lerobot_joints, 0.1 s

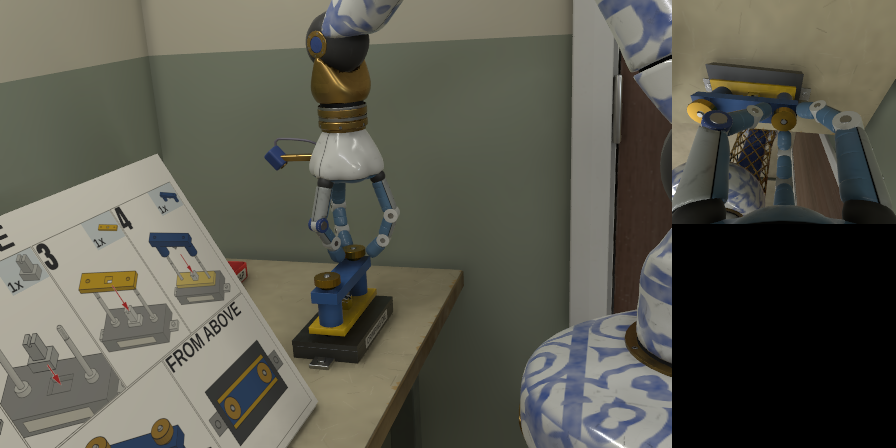R joints 21 24 -3 107 2 49 90, 462 -171 99, 0 1 -100, -42 -91 0, 34, tips 0 -25 146, 22 12 147, -22 13 147. Torso joints 505. Base. Camera 153 714 408, 33 -90 -29, -94 -33 -7
{"j1.pos": 20.9, "j2.pos": 24.2, "j3.pos": -2.8, "j4.pos": 107.2, "j5.pos": 1.9, "j6.pos": 48.8, "j7.pos": 90.0, "grip.pos": 24, "thumb_x.pos": 0.0, "thumb_y.pos": -24.7, "thumb_z.pos": 146.1, "index_x.pos": 21.7, "index_y.pos": 12.4, "index_z.pos": 146.6, "middle_x.pos": -21.7, "middle_y.pos": 13.3, "middle_z.pos": 146.6, "t1.pos": 504.7, "forward.pos": 0.0, "left.pos": 0.0, "turn_left.pos": 0.0}

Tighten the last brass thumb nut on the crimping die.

{"j1.pos": 25.7, "j2.pos": 24.1, "j3.pos": 2.8, "j4.pos": 107.4, "j5.pos": -1.0, "j6.pos": 48.6, "j7.pos": 64.3, "grip.pos": 25, "thumb_x.pos": 0.0, "thumb_y.pos": -25.0, "thumb_z.pos": 146.1, "index_x.pos": 22.0, "index_y.pos": 12.6, "index_z.pos": 146.6, "middle_x.pos": -22.0, "middle_y.pos": 13.4, "middle_z.pos": 146.6, "t1.pos": 504.6, "forward.pos": 0.1, "left.pos": 0.0, "turn_left.pos": 0.0}
